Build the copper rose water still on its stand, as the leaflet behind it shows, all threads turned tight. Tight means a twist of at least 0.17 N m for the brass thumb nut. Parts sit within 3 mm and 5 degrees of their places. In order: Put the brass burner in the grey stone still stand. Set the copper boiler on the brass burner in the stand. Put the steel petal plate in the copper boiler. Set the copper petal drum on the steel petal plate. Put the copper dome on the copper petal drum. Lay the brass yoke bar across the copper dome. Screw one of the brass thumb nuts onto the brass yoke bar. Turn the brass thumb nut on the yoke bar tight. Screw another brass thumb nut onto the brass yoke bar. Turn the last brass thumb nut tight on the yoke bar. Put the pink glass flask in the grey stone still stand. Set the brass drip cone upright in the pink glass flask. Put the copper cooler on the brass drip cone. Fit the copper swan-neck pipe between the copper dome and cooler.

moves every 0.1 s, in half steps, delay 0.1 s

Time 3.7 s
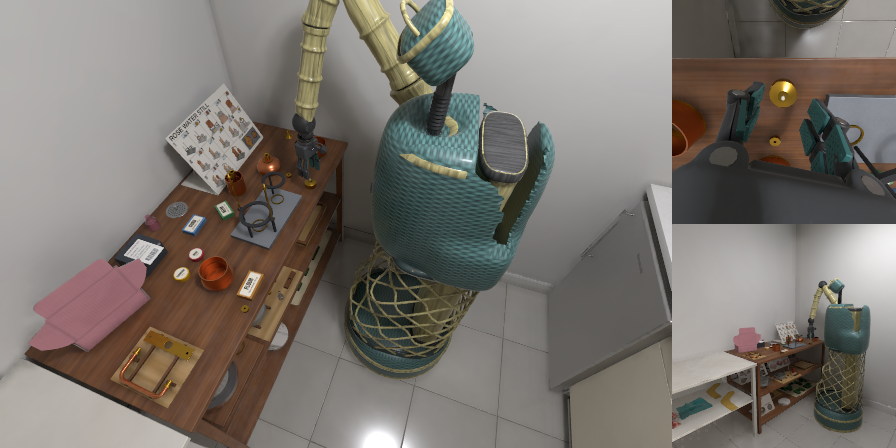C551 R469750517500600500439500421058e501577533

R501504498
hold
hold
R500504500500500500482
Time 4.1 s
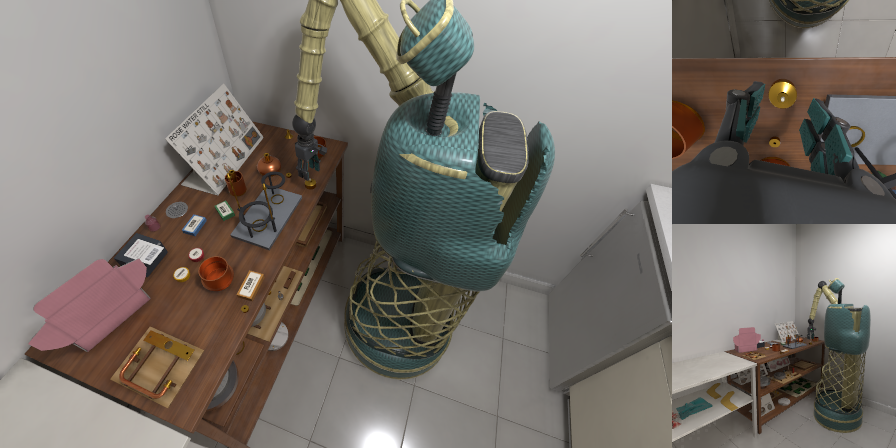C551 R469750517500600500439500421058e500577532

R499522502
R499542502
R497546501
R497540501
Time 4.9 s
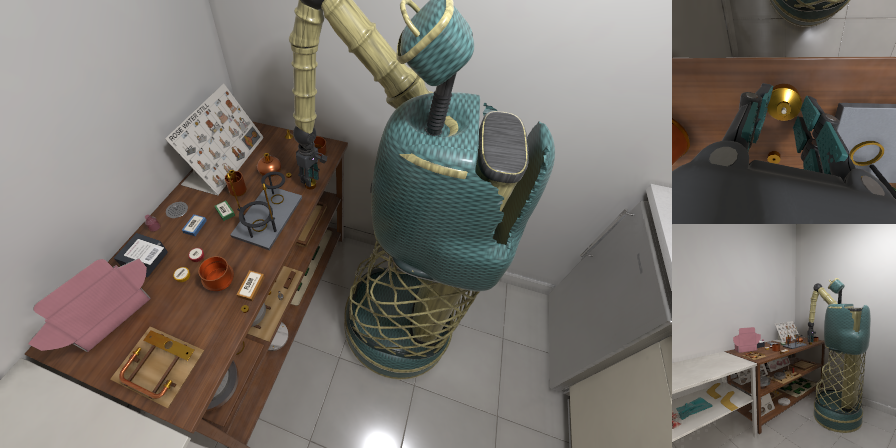C551 R469762518500600500439500421040e486585523

hold
hold
R501500498500500500460
hold
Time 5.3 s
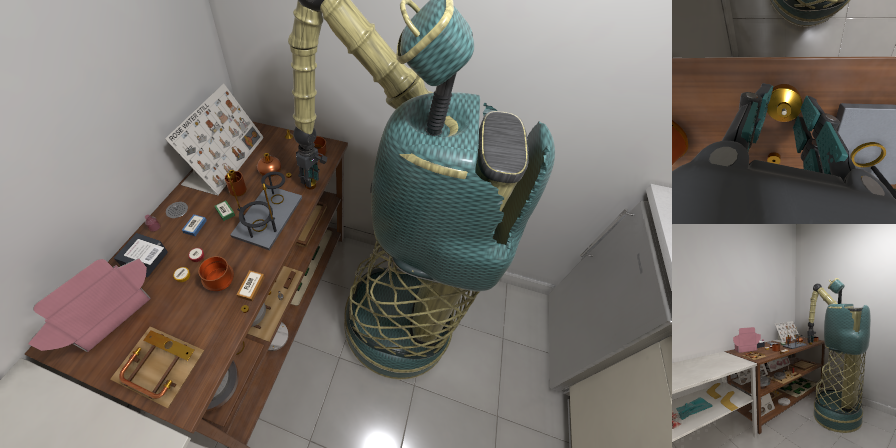C551 R469762518500600500439500421040e486586523

hold
hold
hold
hold
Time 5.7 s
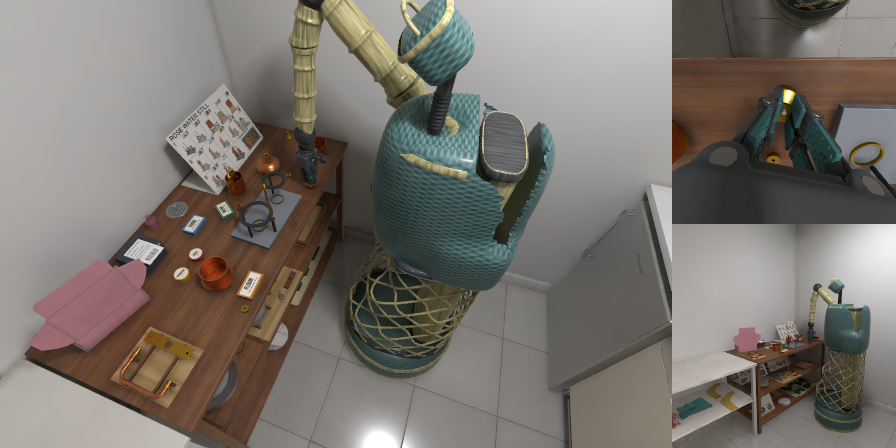C551 R469762518500600500439500421014e486585523

hold
hold
R500474500500504500500
R500442500500508500500
R500412500500510500500e596442567
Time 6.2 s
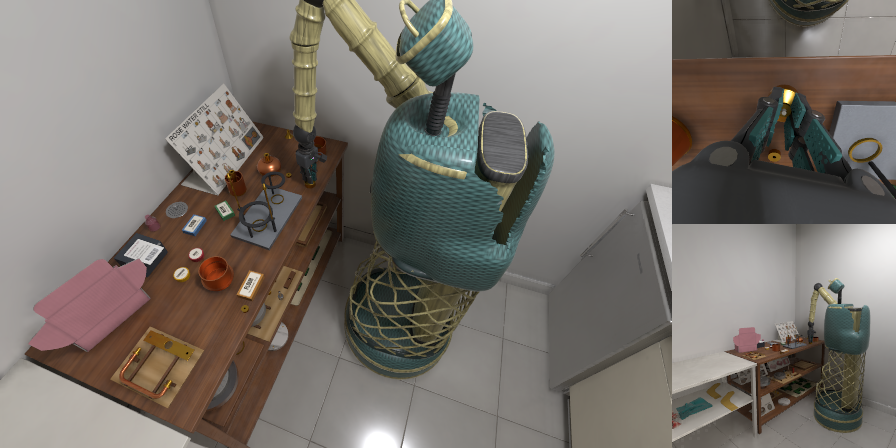C551 R469756518500600500437500423014e493581527

R499396497500514500500e615438572
R493390491500518500500e619444563
R486392481501520498500
R473398465501522498500
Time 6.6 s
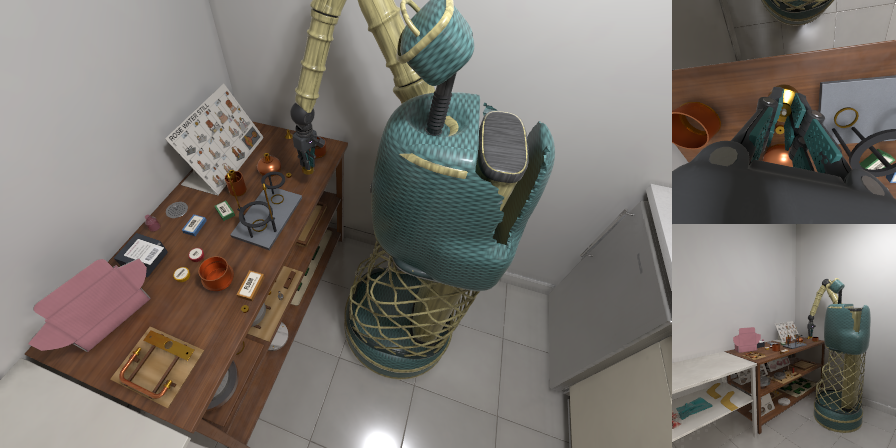C551 R468736517499600500429500430014e512571537

R462408450498526499500
R449428434498530499500e519480469
R440448424500530500500e489490448
R432468417500530500500e466496435
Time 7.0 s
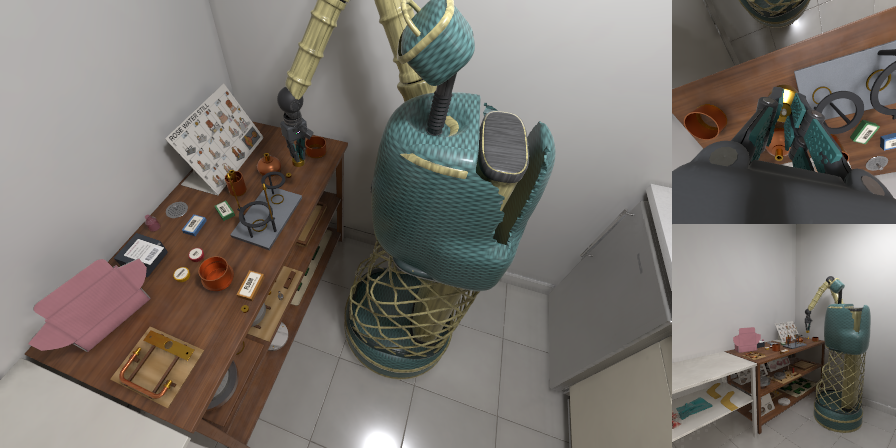C551 R459718505500600500416500445014e524563534

R430484412500530500500e454504428
R430494412500530500500e446510425
R430502412497530501500
R430508412497528501500
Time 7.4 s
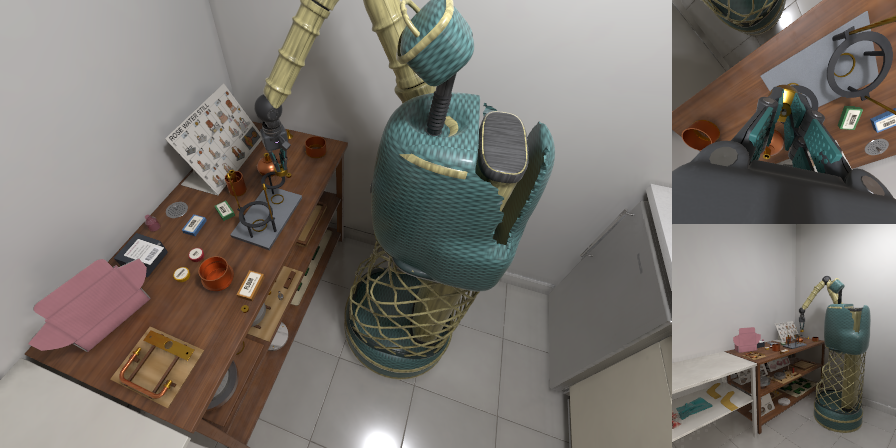C551 R444715487501600501406501466014e515564518

R432518412499528502500
R433534415499530502500e437532415
R439550422499532502500e433544419
R448572436499530502500e432552423
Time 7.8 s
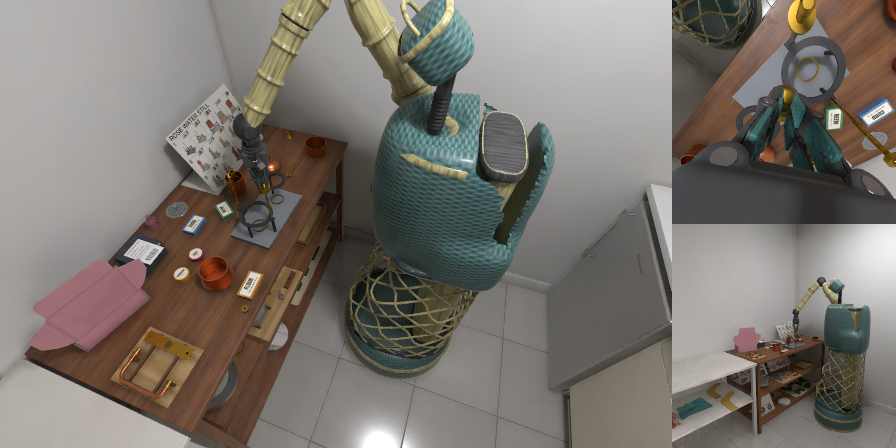C551 R430720468501600500401501487014e502569500

R460590449499528502500e429558429
R475600466499524502500e433562441
R485600479499518502500e435564463
R493584491499514502500e448554490
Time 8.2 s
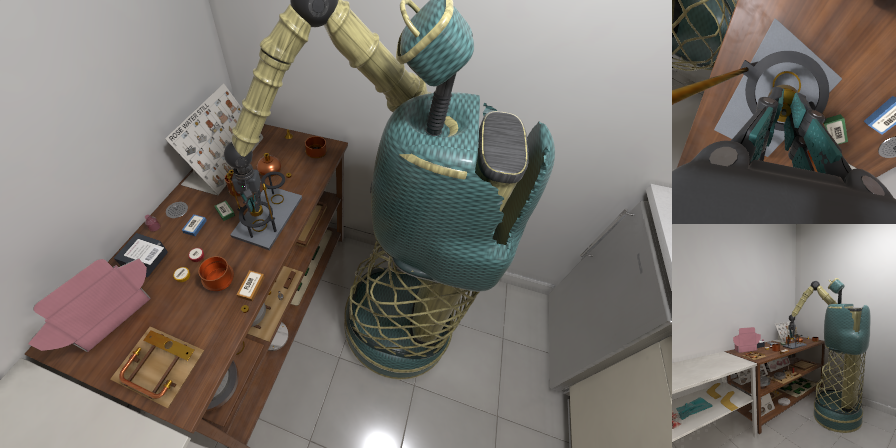C551 R422742458501600500400501508014e484585484

R498562499499510502500e463538496
R501538503e479524494
R502522501502502501500e488514493
R501512498e493508495
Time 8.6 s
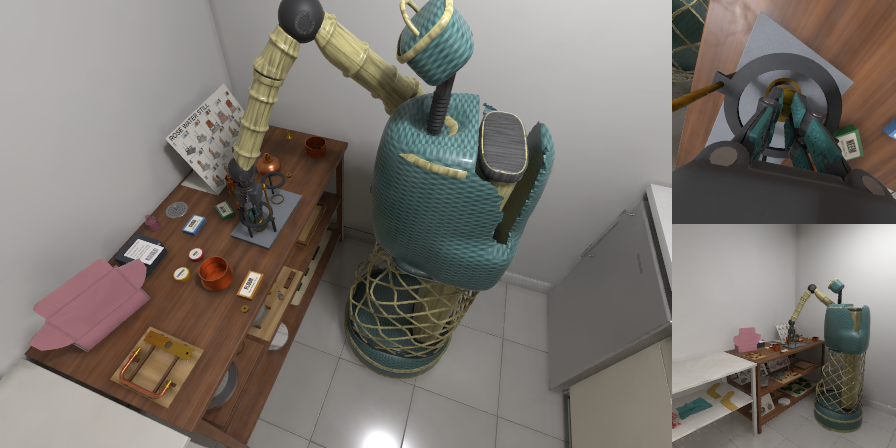C551 R421751458500600500401500513014e478591483

R500508500e496504499
Re498502499
hold
hold
hold
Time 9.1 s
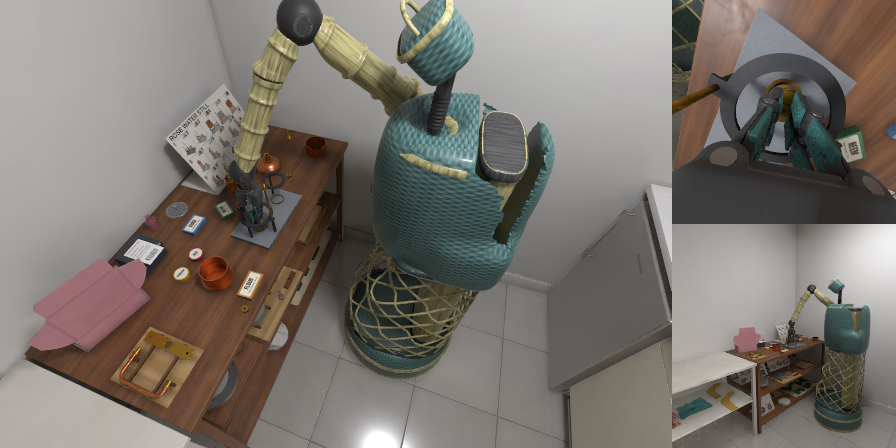C551 R421753458500600500401500513014e477591482

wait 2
R501506498
R501512498
R502514501
R500512500
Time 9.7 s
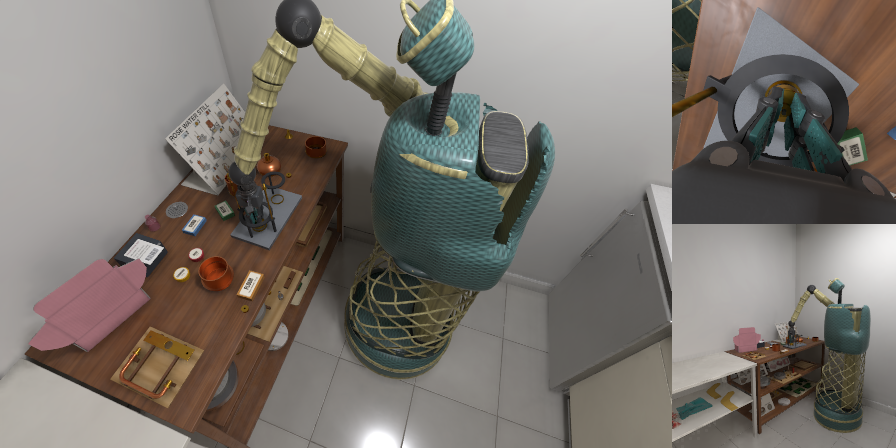C551 R421754458500600500401500513014e476592482

R500512500
R500512500
R500508500
hold
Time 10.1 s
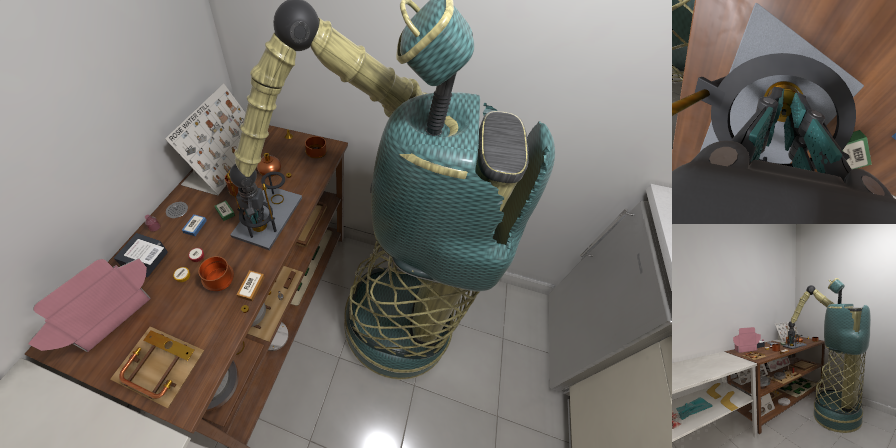C551 R421757458500600500401500513014e475594481

hold
R500504500500500500519
hold
hold
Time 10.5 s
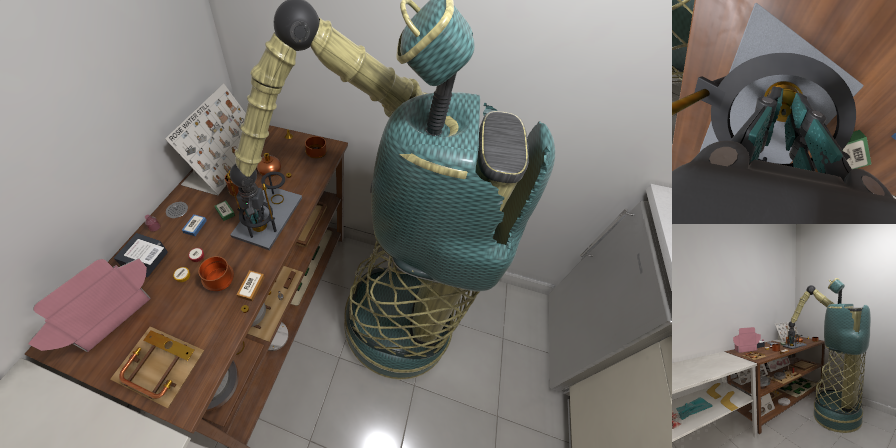C551 R421757458500600500401500513024e475594481

hold
R501484498
R501456498
R500426500
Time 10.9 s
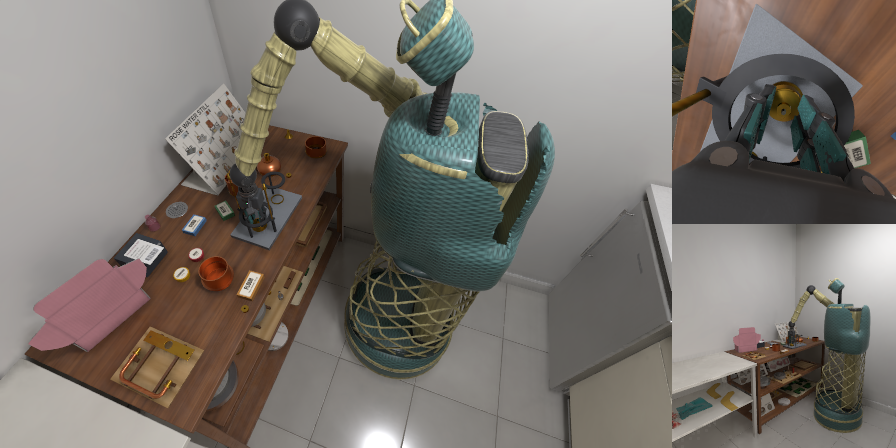C551 R421755458500600500401500513033e475594481

R502404501e552442527
R500392500
R500388500
R500388500
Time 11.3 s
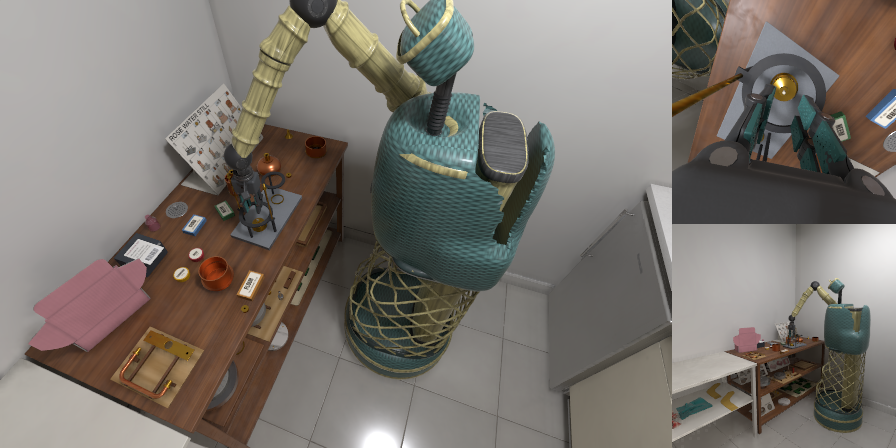C551 R421731458500600500401500513033e490579486

R500388500e561448531
R498388499e560454533
R498388499e559458526
R500390500e558460521
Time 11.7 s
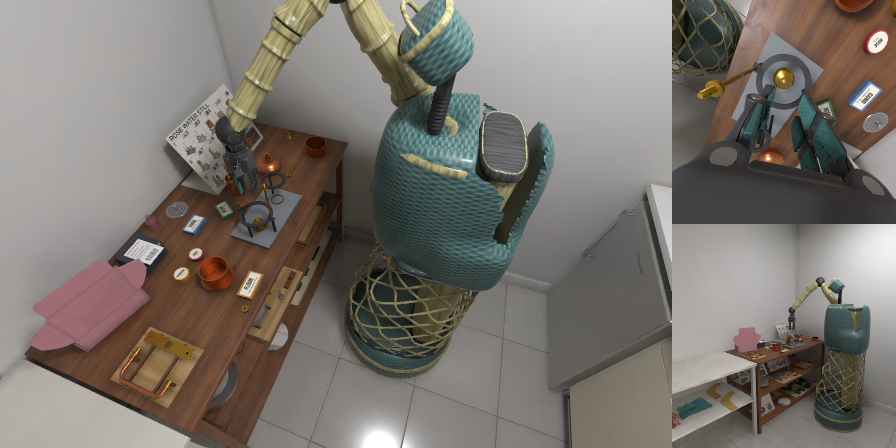C551 R421710458499600500401499513033e500570491

R499390497e555464520
R498404499e547474517
R499430502
R500454500
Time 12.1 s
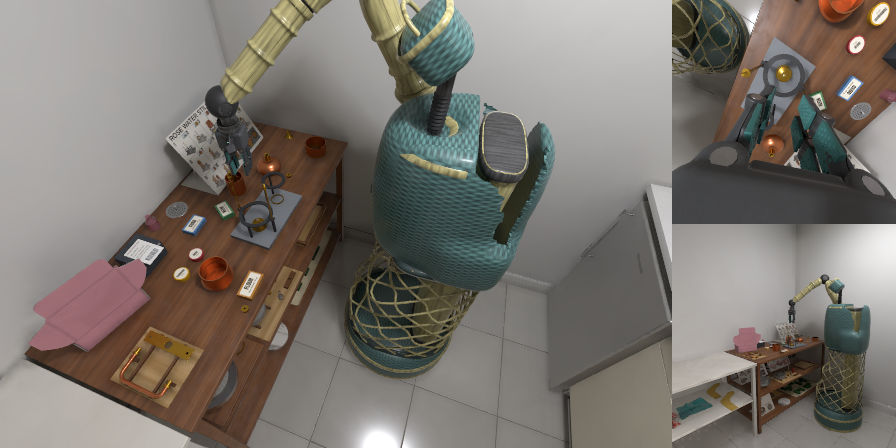C551 R422686458500600500401500513033e514562495

R499472497
R499484497
R498490499
R499494502
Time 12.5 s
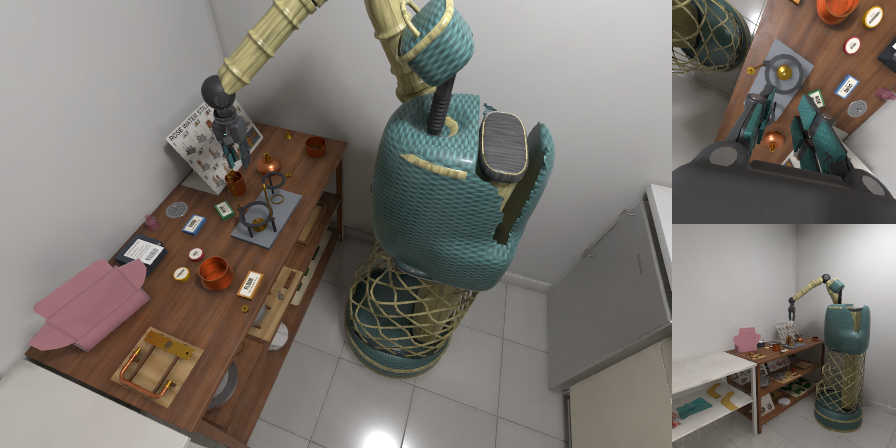C551 R422682458500600500401500513033e516561495

hold
hold
hold
B500500502
B500500508
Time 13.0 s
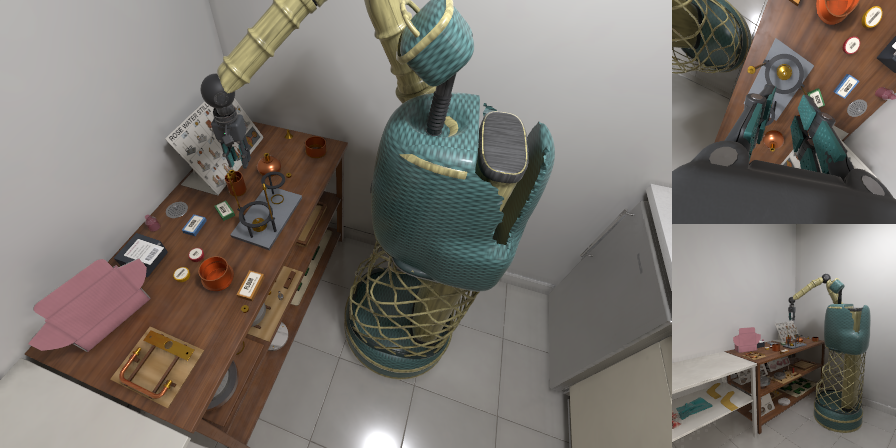C551 R421682458500600500401500513033e516561496

B500500517
B500500526
R500500496 B500500535
R500500496 B500500543
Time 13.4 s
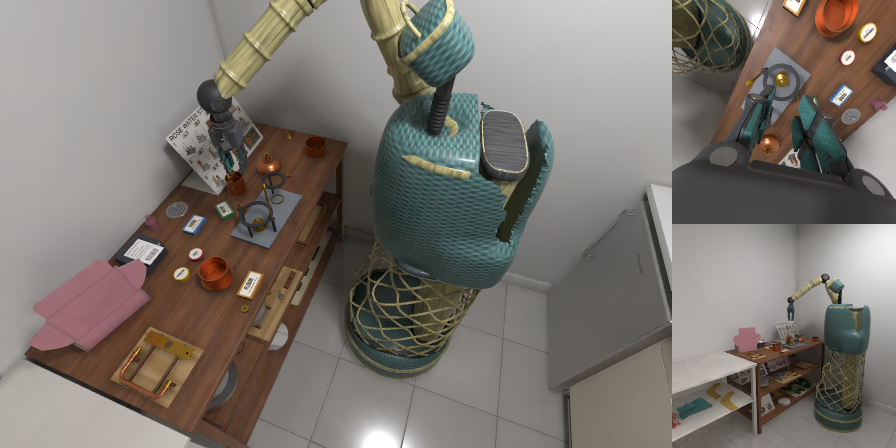C551 R421682449500600500400500507033e513561493

B500500550
B500500557
R501500498 B500500564
B500500570
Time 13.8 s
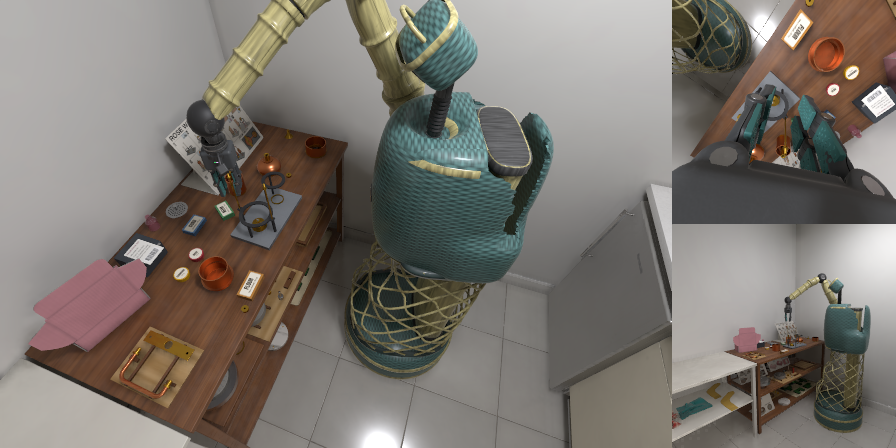C551 R421682419500600500401500488033e504561479

B500500573
R501500498 B500500577
B500500580
B500500582
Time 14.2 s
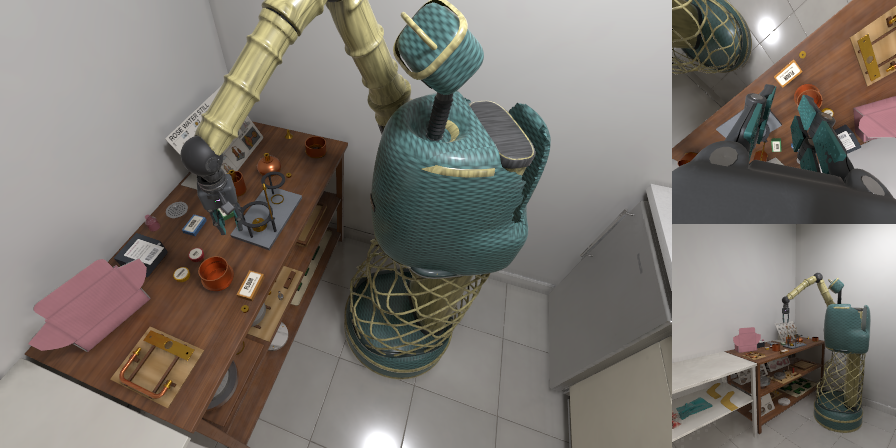C551 R429682384500600500406500466033e496561461

B500500582
B500500582
B500500581
B500500579
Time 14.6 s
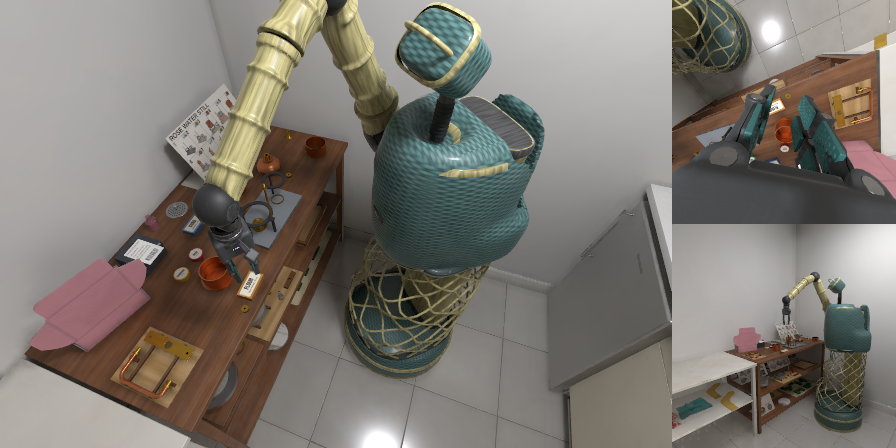C551 R444682353500600500416500447033e493561445

B500500575
B500500571
B500500566
B500500560
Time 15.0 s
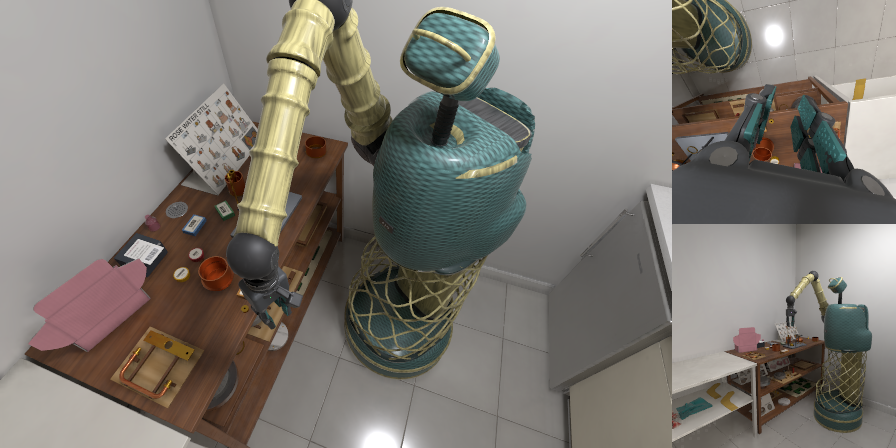C551 R469682323500600500431500427033e494561422

B500500553
B500500545
R499498502 B500500537
B500500529
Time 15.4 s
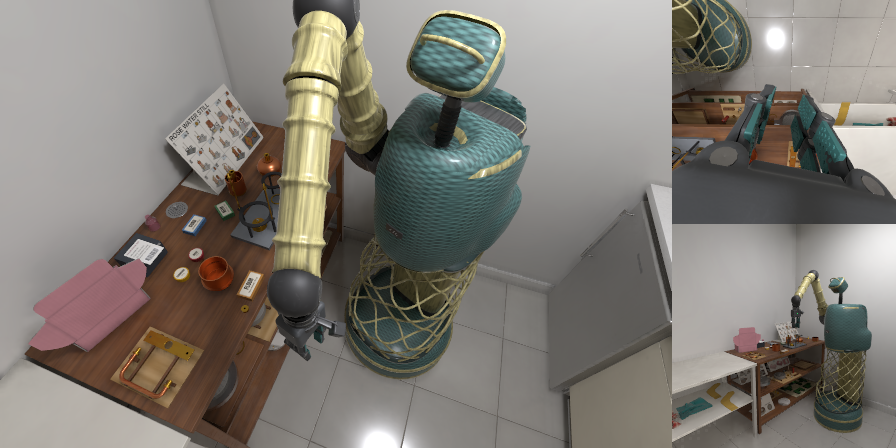C551 R484682310500600500441500419033e496561413

R497500501 B500500520
B500500511
R497500501 B502500504
B509500500
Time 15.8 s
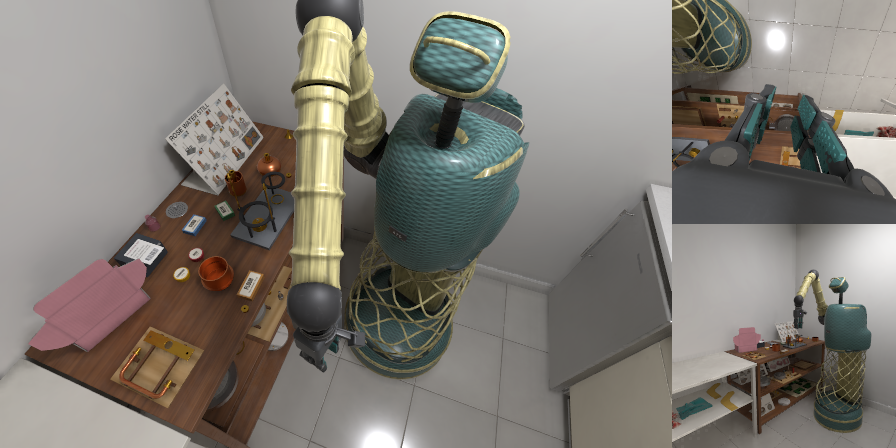C551 R490682306500600500445500416033e498561408

B519500499
B529500500
B539500500
B547500499
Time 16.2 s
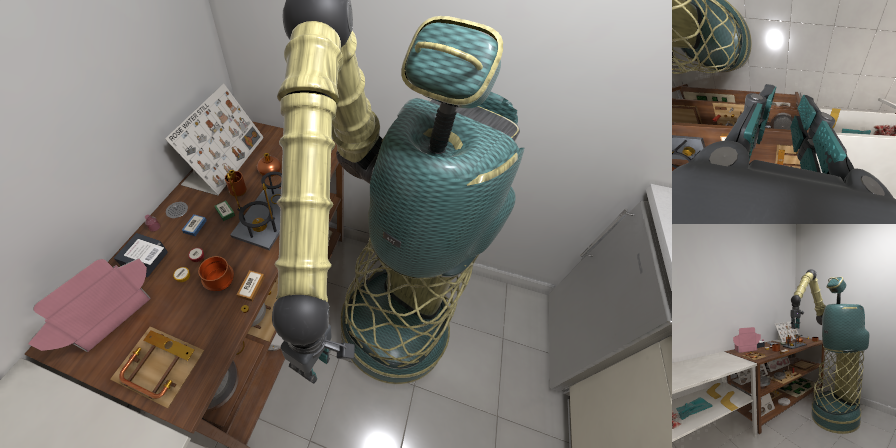C551 R482682297500600500445500416033e489561398

B554500500
B560500500
B565500500
B567500500
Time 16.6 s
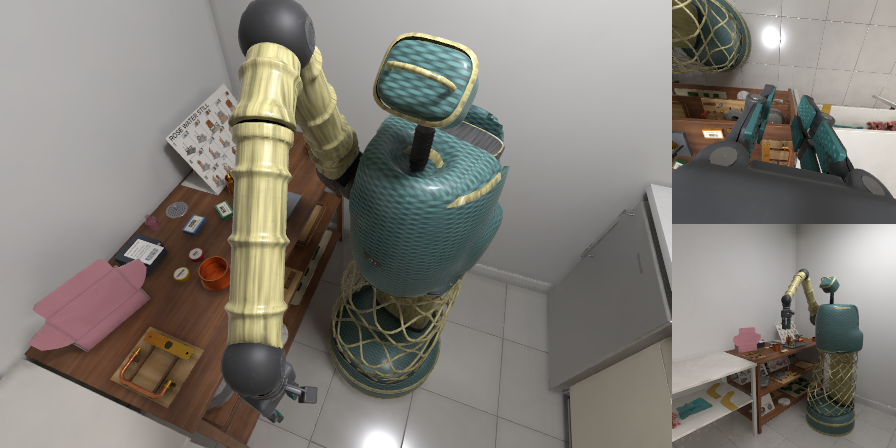C551 R468682281500600500445500416033e477561385

B567500500
B566500500
B563500500
B558500501
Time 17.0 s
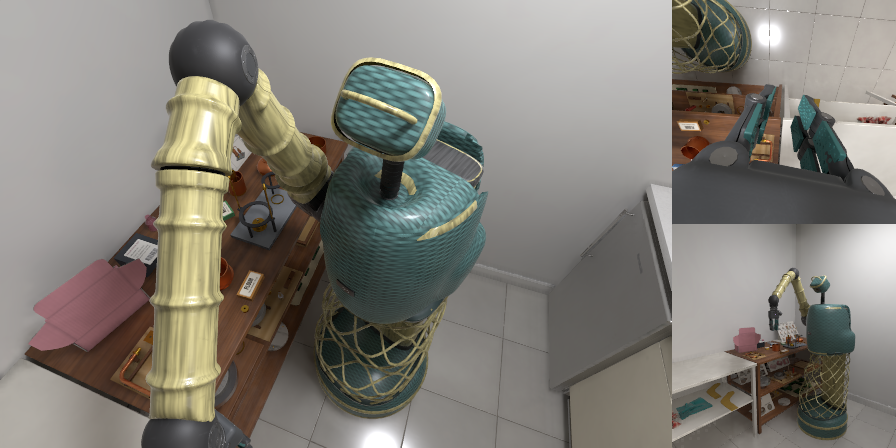C551 R449682259500600500445500416033e458561364

B551500501
R503498503 B543500500
B534500500
B524500500
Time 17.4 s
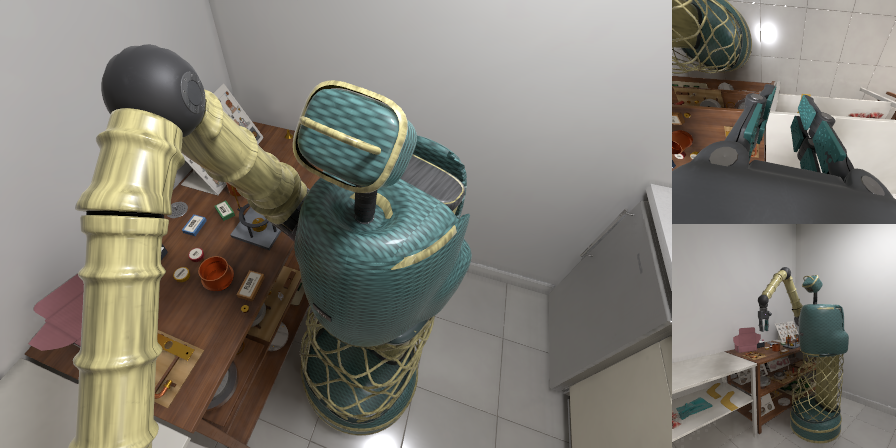C551 R435682244500600500445500416033e443561347

B513500500
B504500498
B500500494
B499500487
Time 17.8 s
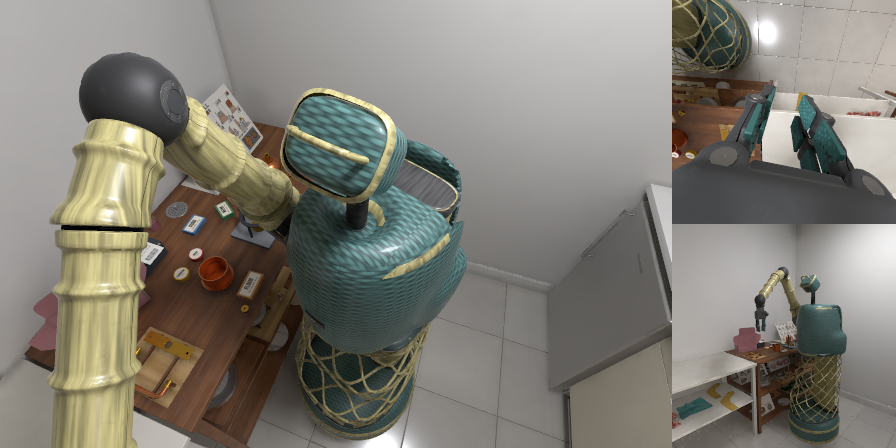C551 R431682240500600500445500416033e439561342

B499500479
B500500472
R499500502 B500500466
B499500459
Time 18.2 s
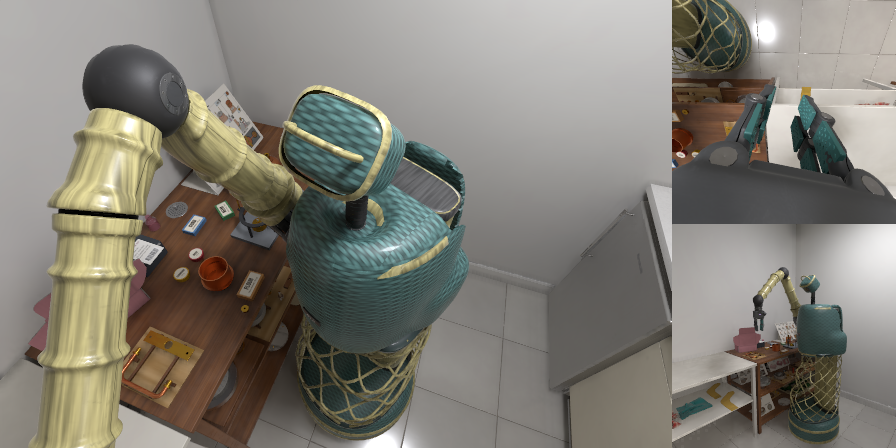C551 R423682247500600500440500420033e438561347

R499500502 B499500453
R499498502500502500500 B500500447
B500500442
B500500437
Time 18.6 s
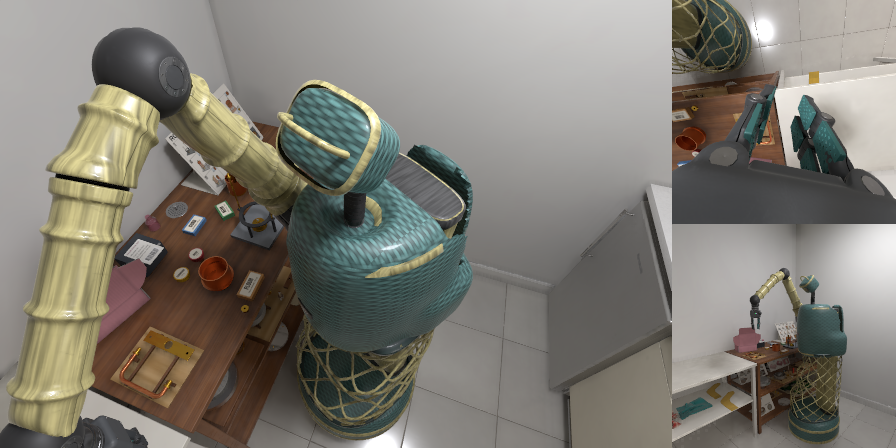C551 R403682265500600500426500433033e435560362

B500500432
R499500502 B500500428
R499500502 B500500425
B500500421
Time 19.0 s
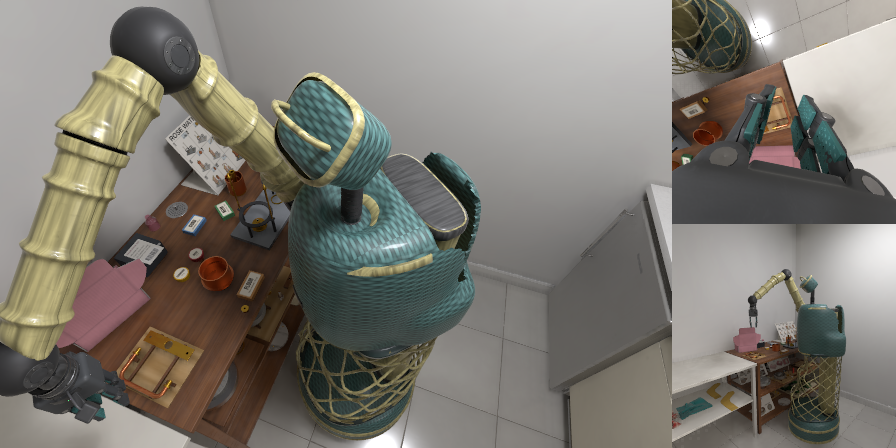C551 R385682288500600500415500447033e434561375

B500500419
B500500417
B500500415
B500500416
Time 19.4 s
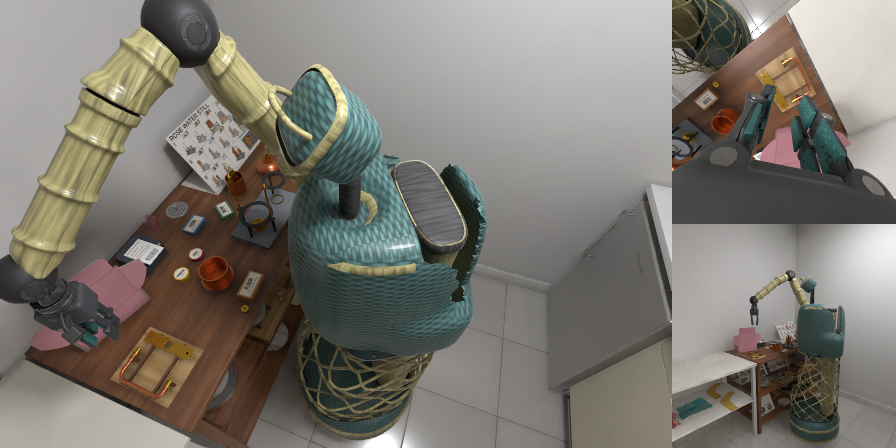C551 R369682324500600500405500470033e438561395

B500500416
B500500415
B500500416
B500500419
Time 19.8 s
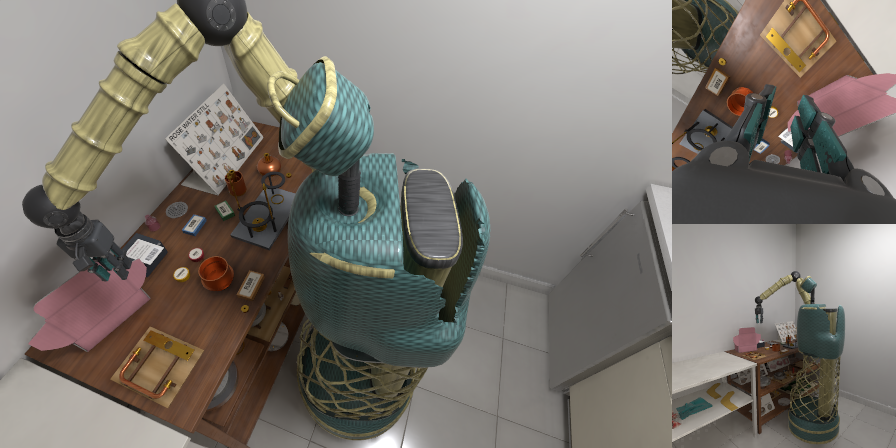C551 R362682368500600500400500498033e449561420

B500500422
B500500425
B500500427
B500500431
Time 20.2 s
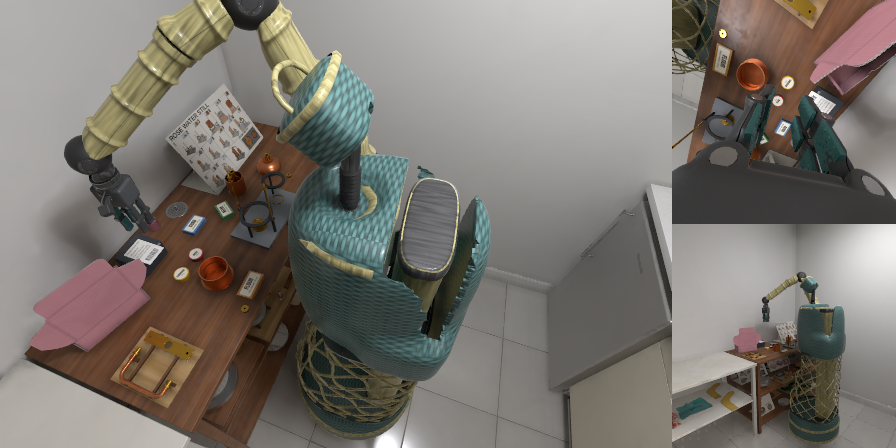C551 R364682399500600500402500518033e459561431

B500500436
B500500442
B500500447
B500500453
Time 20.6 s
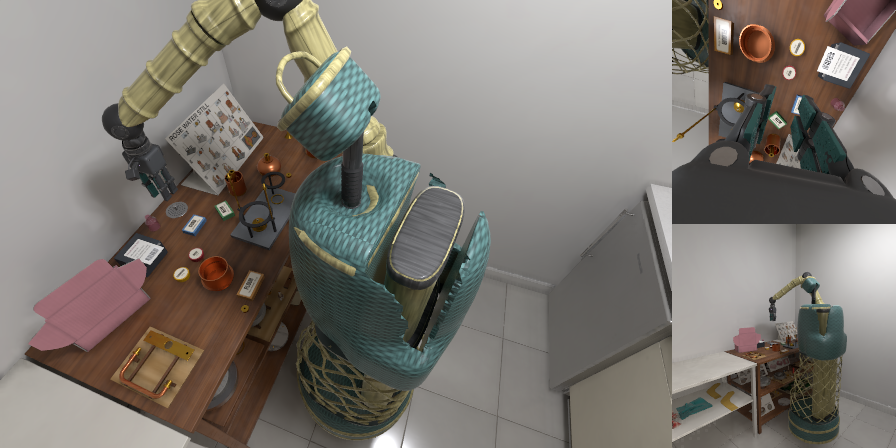C551 R372682428500600500407500536033e472561442

B500500458
R499500497 B500500464
B500500472
B500500479
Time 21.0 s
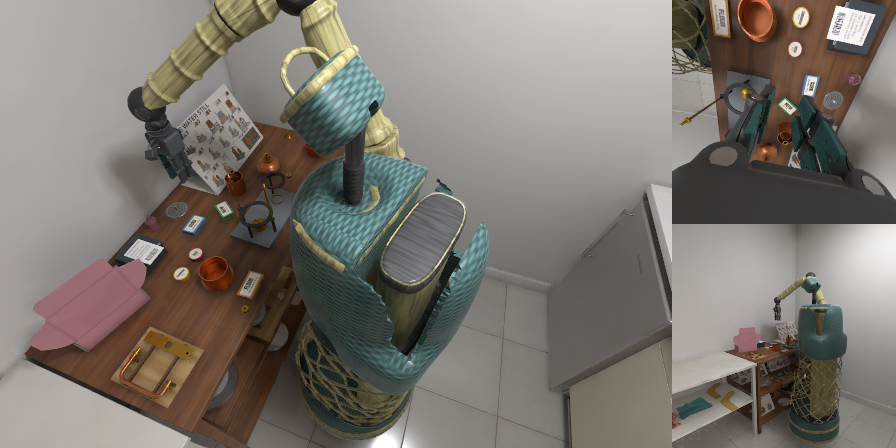C551 R381682446500600500412500548033e482561447

R499500497 B500500485
B500500492
R499498497
hold
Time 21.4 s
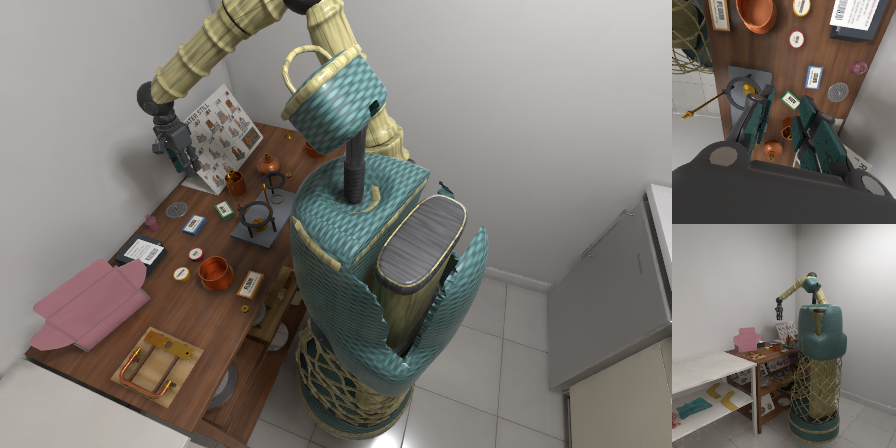C551 R383682450500600500414500550033e485561448

hold
hold
hold
R500504500
R500514500e500516500
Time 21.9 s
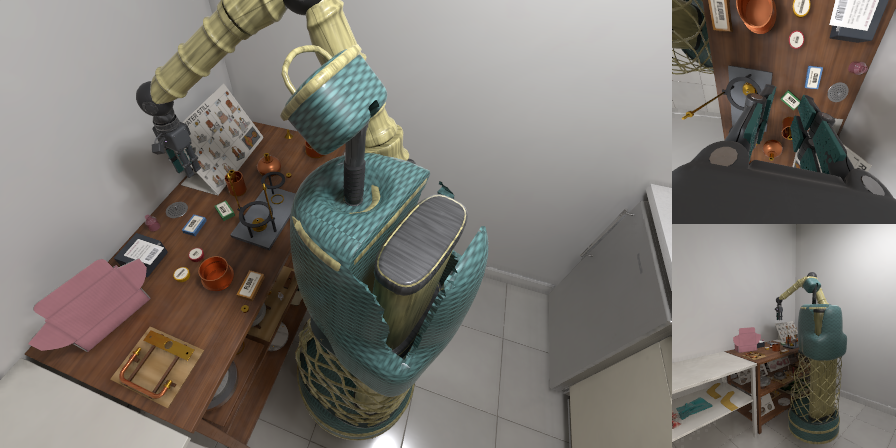C551 R383682450500600500414500550033e484561448

R500530500e502532501
R500542500e500542500
R500550500e496544500
R501552498e496544500
